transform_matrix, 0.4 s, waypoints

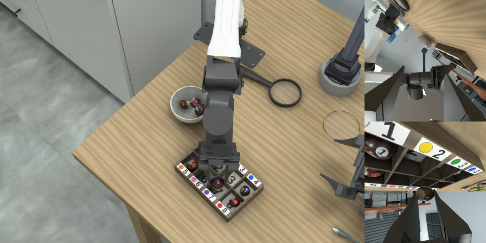R 431 -82 57, 59 39 -71, -56 83 -1, 31. L 274 103 117, 3 -96 -27, 86 16 -48, 75. Camera 819 168 1093, -38 -34 -86, -60 80 -4
right matrix: -0.589 -0.556 0.586 0.431 -0.401 0.831 0.386 -0.082 -0.702 -0.007 -0.712 0.057; gripper: 0.031
left matrix: -0.506 0.862 0.029 0.274 0.223 0.163 -0.961 0.103 -0.833 -0.480 -0.274 0.117; gripper: 0.075

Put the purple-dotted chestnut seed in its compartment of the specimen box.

right matrix: -0.585 -0.557 0.589 0.433 -0.398 0.830 0.391 -0.079 -0.707 -0.006 -0.707 0.041; gripper: 0.029
left matrix: -0.507 0.862 0.030 0.274 0.222 0.164 -0.961 0.103 -0.833 -0.480 -0.275 0.117
